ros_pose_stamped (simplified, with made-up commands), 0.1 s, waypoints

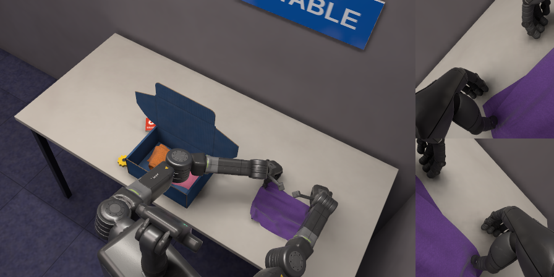R 723 -95 815, 1 1 -100, 89 46 2, 52, tips 16 10 124, 21 77 125, 4 78 125, -13 78 122, -27 80 110. L 675 86 815, 2 0 -100, -100 -2 -2, 49, tips 15 -12 124, 21 -77 125, 4 -77 125, -13 -77 122, -28 -79 109. Base. Camera -168 -320 2297, 43 40 -81, 72 -69 4
right_pose: {position: {x: 0.7226, y: -0.0952, z: 0.8151}, orientation: {x: 0.521, y: 0.853, z: 0.007, w: 0.003}}
right_gripper: {position: 0.0523}
right_thumb: {thumb_x: 0.0157, thumb_y: 0.0102, thumb_z: 0.1239}
right_index: {index_x: 0.0210, index_y: 0.0774, index_z: 0.1253}
right_middle: {middle_x: 0.0038, middle_y: 0.0777, middle_z: 0.1253}
right_ring: {ring_x: -0.0127, ring_y: 0.0782, ring_z: 0.1219}
right_little: {little_x: -0.0274, little_y: 0.0803, little_z: 0.1097}
left_pose: {position: {x: 0.6750, y: 0.0861, z: 0.8148}, orientation: {x: -0.714, y: 0.700, z: -0.006, w: 0.006}}
left_gripper: {position: 0.0494}
left_thumb: {thumb_x: 0.0148, thumb_y: -0.0122, thumb_z: 0.1238}
left_index: {index_x: 0.0211, index_y: -0.0767, index_z: 0.1255}
left_middle: {middle_x: 0.0040, middle_y: -0.0765, middle_z: 0.1254}
left_ring: {ring_x: -0.0127, ring_y: -0.0770, ring_z: 0.1220}
left_little: {little_x: -0.0278, little_y: -0.0793, little_z: 0.1093}
base: {forward: 0.0000, left: 0.0000, turn_left: 0.000}

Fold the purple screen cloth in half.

right_pose: {position: {x: 0.7238, y: -0.0950, z: 0.8135}, orientation: {x: 0.521, y: 0.853, z: 0.008, w: 0.005}}
right_gripper: {position: 0.0620}
right_thumb: {thumb_x: 0.0148, thumb_y: 0.0048, thumb_z: 0.1239}
right_index: {index_x: 0.0210, index_y: 0.0824, index_z: 0.1253}
right_middle: {middle_x: 0.0038, middle_y: 0.0820, middle_z: 0.1253}
right_ring: {ring_x: -0.0127, ring_y: 0.0823, ring_z: 0.1219}
right_little: {little_x: -0.0274, little_y: 0.0846, little_z: 0.1097}
left_pose: {position: {x: 0.6769, y: 0.0861, z: 0.8143}, orientation: {x: -0.714, y: 0.700, z: -0.006, w: 0.006}}
left_gripper: {position: 0.0623}
left_thumb: {thumb_x: 0.0147, thumb_y: -0.0044, thumb_z: 0.1238}
left_index: {index_x: 0.0211, index_y: -0.0825, index_z: 0.1255}
left_middle: {middle_x: 0.0040, middle_y: -0.0823, middle_z: 0.1254}
left_ring: {ring_x: -0.0127, ring_y: -0.0832, ring_z: 0.1221}
left_little: {little_x: -0.0278, little_y: -0.0846, little_z: 0.1093}
base: {forward: 0.0001, left: 0.0000, turn_left: 0.000}
